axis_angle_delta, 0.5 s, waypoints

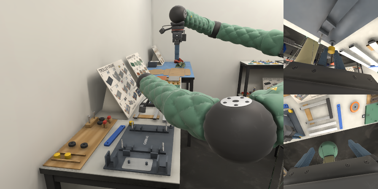R 665 -228 1106, 0 0 -100, 0 -100 0, 110. L 682 29 850, -48 -23 -85, 43 -90 0, 21. Base. Camera 645 860 1218, 19 -94 -29, -98 -19 -3

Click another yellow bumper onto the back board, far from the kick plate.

right position: 0.0 0.0 0.0
left position: -0.2 -0.1 -1.5; rotation: 0.31 -0.95 -0.02 0.4; gripper: 0.0
base: 0.0 0.0 0.0
